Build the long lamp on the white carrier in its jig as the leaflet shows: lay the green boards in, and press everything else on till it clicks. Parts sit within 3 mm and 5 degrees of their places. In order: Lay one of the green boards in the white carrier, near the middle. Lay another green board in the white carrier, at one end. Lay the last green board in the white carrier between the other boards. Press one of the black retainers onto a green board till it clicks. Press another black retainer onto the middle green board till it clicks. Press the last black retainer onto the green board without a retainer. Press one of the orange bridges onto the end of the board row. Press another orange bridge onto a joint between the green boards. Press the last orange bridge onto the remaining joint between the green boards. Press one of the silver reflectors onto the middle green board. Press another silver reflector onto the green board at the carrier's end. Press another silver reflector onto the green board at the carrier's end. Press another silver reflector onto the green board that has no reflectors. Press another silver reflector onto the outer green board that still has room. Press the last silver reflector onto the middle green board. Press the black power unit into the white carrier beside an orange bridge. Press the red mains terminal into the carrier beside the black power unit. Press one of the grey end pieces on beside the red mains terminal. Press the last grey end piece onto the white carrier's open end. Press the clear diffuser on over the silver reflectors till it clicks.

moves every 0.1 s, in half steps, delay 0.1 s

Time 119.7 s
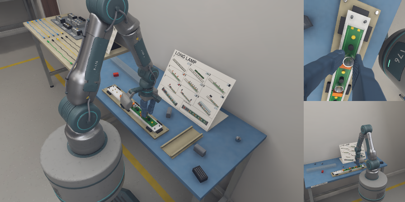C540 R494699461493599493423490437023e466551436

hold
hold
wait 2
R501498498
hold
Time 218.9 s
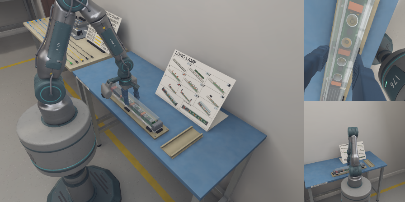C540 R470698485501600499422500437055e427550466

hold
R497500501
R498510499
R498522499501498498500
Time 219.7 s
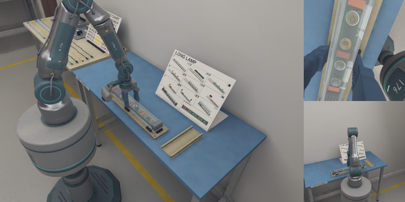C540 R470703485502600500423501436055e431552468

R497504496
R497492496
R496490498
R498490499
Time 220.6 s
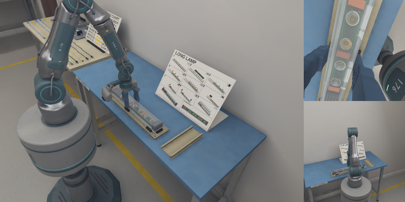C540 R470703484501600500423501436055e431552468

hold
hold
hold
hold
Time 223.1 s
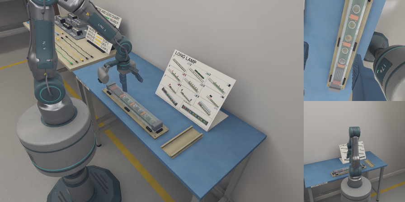C540 R469674484501600499423500436090e407543457

hold
hold
hold
hold
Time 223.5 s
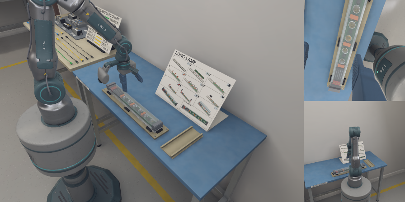C540 R469674484501600499423500436090e407543457

done
